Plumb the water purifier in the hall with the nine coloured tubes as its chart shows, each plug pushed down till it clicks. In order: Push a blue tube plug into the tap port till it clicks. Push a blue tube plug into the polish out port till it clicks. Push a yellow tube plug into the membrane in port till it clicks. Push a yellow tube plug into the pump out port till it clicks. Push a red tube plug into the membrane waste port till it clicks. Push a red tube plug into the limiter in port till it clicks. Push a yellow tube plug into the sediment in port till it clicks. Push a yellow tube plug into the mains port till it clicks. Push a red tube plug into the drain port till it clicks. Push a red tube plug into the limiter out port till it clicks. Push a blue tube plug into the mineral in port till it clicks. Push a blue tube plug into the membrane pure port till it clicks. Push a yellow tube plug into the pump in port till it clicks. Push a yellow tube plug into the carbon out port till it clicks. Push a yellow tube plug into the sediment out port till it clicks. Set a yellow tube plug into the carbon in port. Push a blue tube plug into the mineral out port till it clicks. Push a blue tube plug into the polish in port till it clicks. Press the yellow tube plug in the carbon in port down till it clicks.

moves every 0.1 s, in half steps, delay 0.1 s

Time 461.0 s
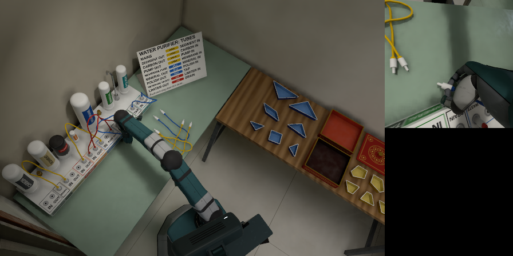C563 R456883429503582558501558418002t518535605i518558608m506545563e513805362

R499486473520526526500
R497486474518526528500
R495484474517526529500
R492482473514524527500
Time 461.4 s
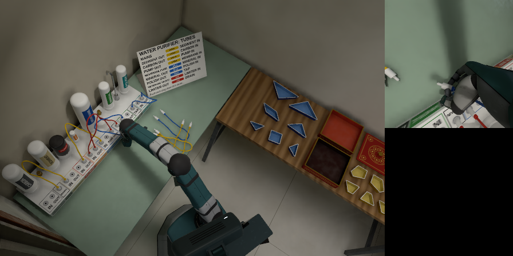C563 R456879424502571570471567432002t517535605i518558608m506545563e522789351

R487480470512522528500
R482476468512518528500
R479476469510518528500
R477478469509518531500
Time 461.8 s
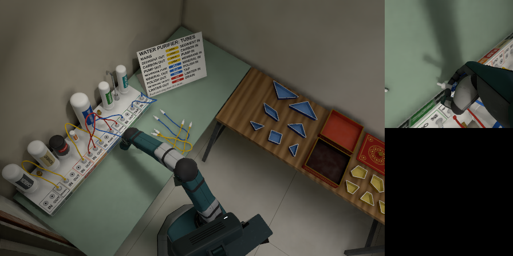C563 R453874418499565576447564445002t517535605i518558608m506545563e527782343

R475480472507516531500
R475482478505516532500
R476484488505518532500
R476488496504518534500
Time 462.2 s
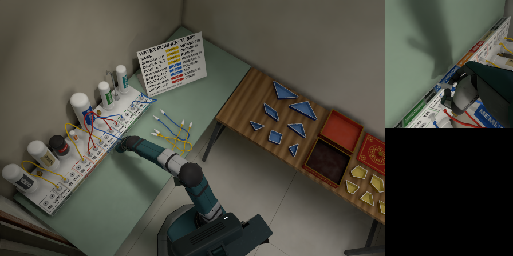C563 R448871414495560580429554455002t517535605i518558608m506545563e530779339

R478492502502520535500
R473494508502518537500
R470494511502518537500
R468496511500516537500
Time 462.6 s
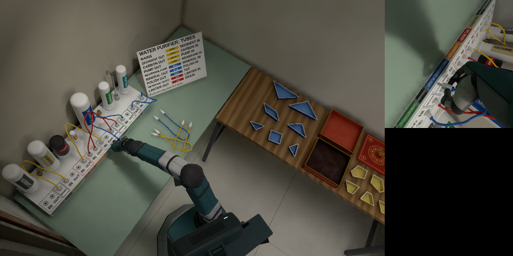C563 R442868415491557582410531469002t517535605i518558608m506545563e530779338

R465496514500514535500
R461496515501510531500
R457498518499508527500
R452502520499504519500
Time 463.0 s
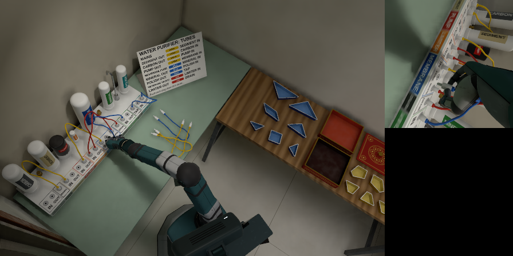C563 R436867418486554583403511477002t518535605i518558608m506545563e527781340

R449508525499502513500
R451522526
R460532522
R477524513
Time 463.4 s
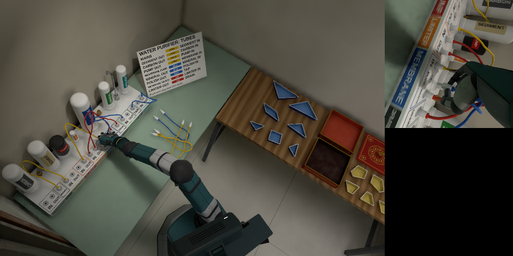C563 R425870424483554583402501480002t518535605i518558608m506545563e520787345

hold
R500504500
hold
hold
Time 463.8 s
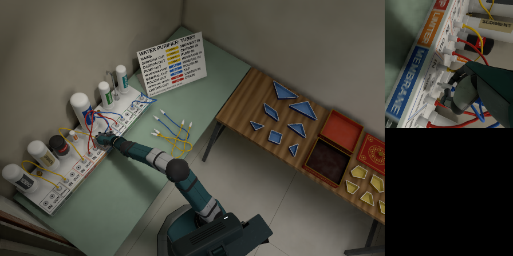C563 R422872425483553583402500479002t518535605i518558608m506545563e517790347

hold
hold
hold
hold
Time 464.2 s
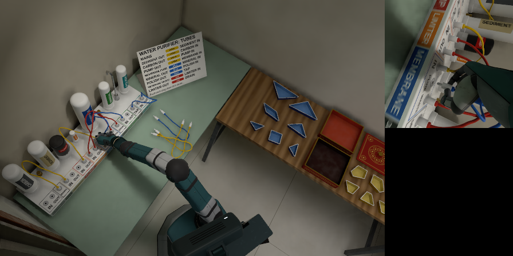C563 R422872425482553583402500479002t518535605i518558608m506545563e517790347

hold
hold
R503510503
R505516503
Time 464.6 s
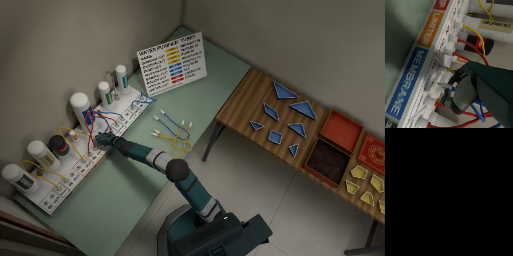C563 R422873425482553583402500479002t518535605i518558608m506545563e517790347

R505516503
R505514505
hold
hold
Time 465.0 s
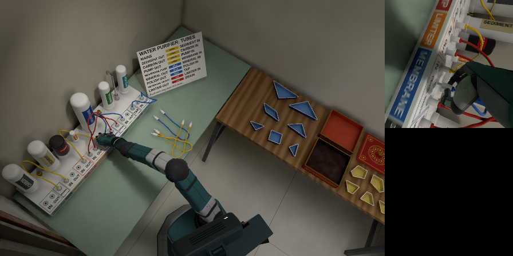C563 R422874425482553583402499480002t518535605i518558608m506545563e517791347

hold
hold
hold
hold
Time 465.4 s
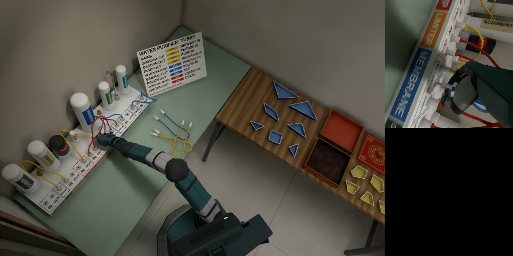C563 R422874425483554583402499480002t518535605i518558608m506545563e516791347

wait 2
R505510503
R505512503
R505514503
R505514503
R505514503
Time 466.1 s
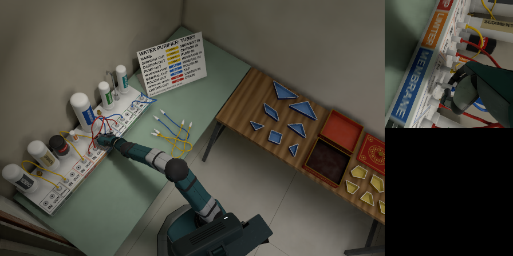C563 R422875425483554583402499480002t518535605i518558608m506545563e516791348

R506512500
R508512500
R508512500
R507512502
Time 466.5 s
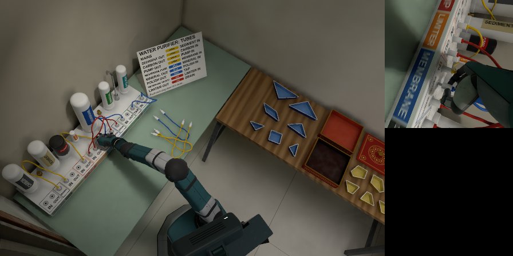C563 R423876425482554583402499480002t518535605i518558608m506545563e516791348

R505514503
hold
R505514503
hold
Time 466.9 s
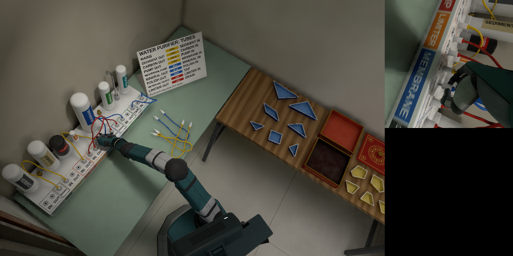C563 R423876425483554583402499480002t518535605i518558608m506545563e516791348

R504514501
hold
hold
hold
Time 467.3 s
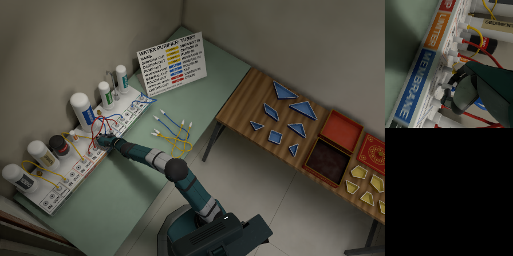C563 R423876425482554583402499480002t517535605i518558608m506545563e516791348

hold
hold
R505514503493502498500
R504516501485506498500
R504516501482508497500
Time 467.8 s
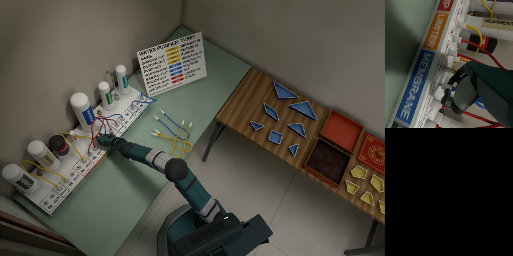C563 R423877425484557581402497482002t517535605i518558608m506545563e516791348

R504514501480508497500
R507514502480510495500
R507514502478510496500
R507516502479512498500
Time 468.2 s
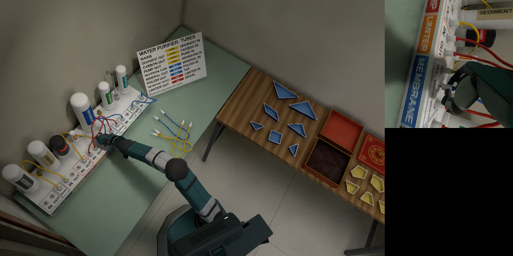C563 R423877424489570571401495490002t516535606i518558609m506545563e516791348

R505516503480510497500
R507516502486506496500
R507514502
R507514502
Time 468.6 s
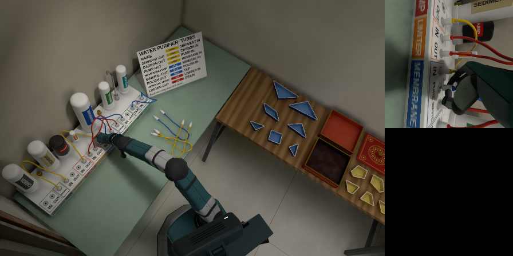C563 R423878424493576565400494496002t515535606i518558609m506545563e516792348

hold
hold
hold
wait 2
R505514505494502493500
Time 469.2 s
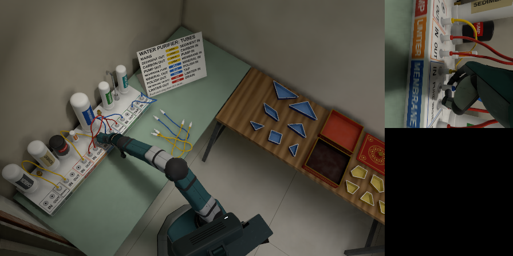C563 R423878424493576565400494496002t515535606i518558609m506545563e516792348

R506514507487504489500
R506514507484506486500
R505510505484506486500
R503510503484506486500
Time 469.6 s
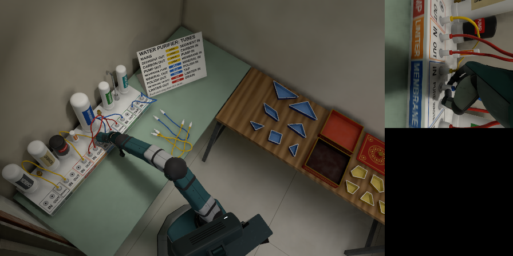C563 R423879424498580559400498499002t515535606i518558609m506545563e515793349

R505512503484506488500
R506512500489504491500
R507512502
hold
